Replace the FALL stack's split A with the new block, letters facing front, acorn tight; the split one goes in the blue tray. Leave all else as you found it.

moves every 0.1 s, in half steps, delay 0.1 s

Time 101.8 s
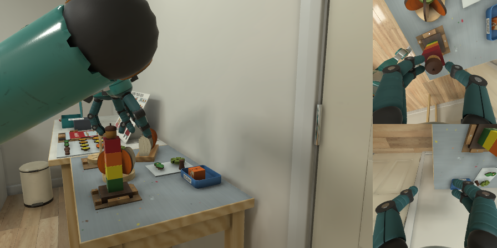C511 R474532399536591519455499589069t500456645i512543646m488543647e482492321 L446540441501600500599499510040t500529645i512472646m488472646e377486471

L499500501500380500500
L499498501499380499500
L499500501499380499500
L499500501499380501500e495472480
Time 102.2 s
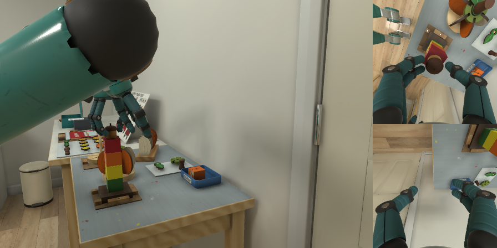C511 R474532399536591519455499589069t500456645i512543646m488543647e482492321 L446540442500600501554499584040t500529645i512472646m488472646e375481468

L499500499499382501500
L499498499500382500500
L499500499500380500500
L500500500500388500500
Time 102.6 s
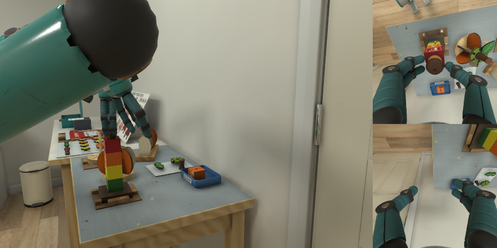C511 R474532399536591519455499589069t500456645i512543646m488543647e482492321 L445540442500600500458499591040t500529645i512472646m488472646e374474462

L500500500500432500500
L500500500500474500500
hold
hold
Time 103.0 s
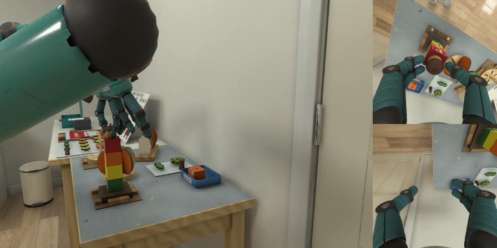C511 R474532399536591519455499589069t500456645i512543646m488543647e482492321 L446540442500600500424499565040t500529645i512472646m488472646e374473461

hold
hold
hold
L500502500
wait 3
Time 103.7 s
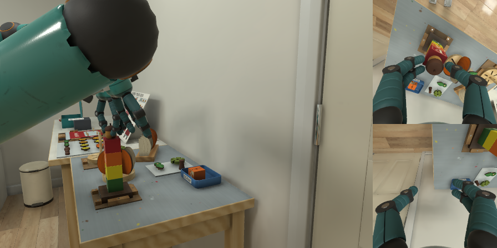C511 R474532399536591519455499589069t500456645i512543646m488543647e482492321 L445540442500600500424499565040t500529645i512472646m488472646e374473461

L500500500500504500500t500492500i500508500m500508500
L500500500500508500500t500488500i500512500m500511500
L500500500500510500500t500488500i500512500m500511500
L500500500500510500500t500499500i500500499m500500499
L500500500500510500500t500494497i500502498m500502498
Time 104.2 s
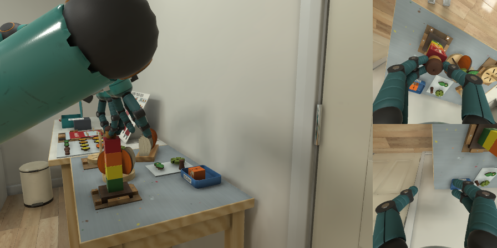C511 R474532400536591519455499589069t500456645i512543646m488543647e482492321 L445540442500600500428499570025t500522646i512480647m488480647e374473461

L500500500500516500500t500488494i500507496m500507496
L500500500500554500500t500485493i500510496m500510496e501506507
L501498501500594500500t500485494i500513496m500512497
L503498500500612500500m500512497
